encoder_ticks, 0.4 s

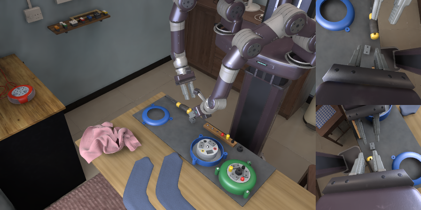R joints 26 34 67 83 84 37 -7, 323 -167 128, 16 59 -79, 97 -26 0, 27. L joints -26 60 44 67 90 36 15, 356 -97 77, -14 -58 -80, -97 23 0, 37. Torso joints 867. Base. Camera 1125 474 976, -50 -55 -67, -74 67 0
2342,2430,2815,2994,3008,2472,1974,27,1757,2726,2554,2806,3069,2454,2222,37,867,0,0,2048

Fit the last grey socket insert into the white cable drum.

2343,2430,2815,2994,3008,2472,1974,27,1749,2747,2549,2786,3074,2455,2220,37,867,0,0,2048
